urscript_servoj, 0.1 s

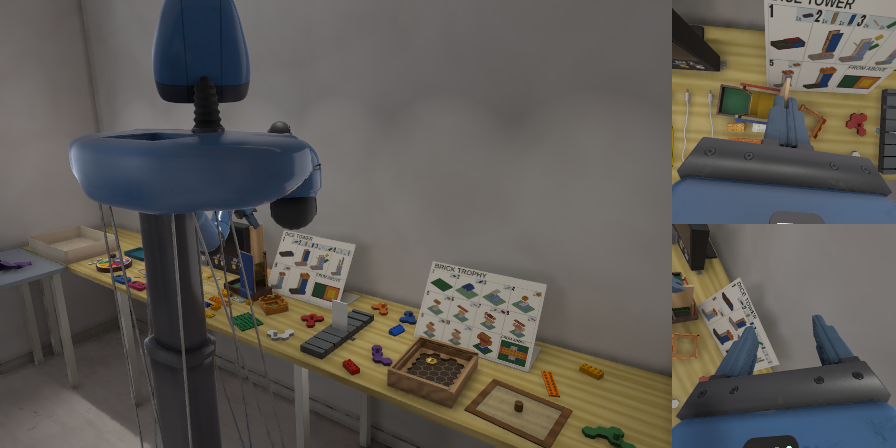R joints -41 74 61 -14 -83 133, 702 256 636, 74 32 -59, 67 -27 69, 70. L joints 29 41 85 19 -99 149, 674 457 348, 52 -9 -85, -18 -98 -1, 4. Torso joints 747. Base. Camera -778 -876 881, 82 51 -26, 53 -85 -1
servoj([-0.7182, 1.2985, 1.0607, -0.2495, -1.4524, 2.3296]) # right
rq_move(66) # right
servoj([0.5000, 0.7143, 1.4792, 0.3397, -1.7278, 2.5958]) # left
rq_move(245) # left
set_torso([0.747])
set_base([0.000, 0.000, 0.0000])

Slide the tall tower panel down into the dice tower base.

servoj([-0.7174, 1.3021, 1.0509, -0.2489, -1.4471, 2.3305]) # right
servoj([0.4999, 0.6705, 1.4253, 0.3387, -1.6433, 2.5670]) # left
rq_move(254) # left
set_base([0.000, 0.000, -0.0003])
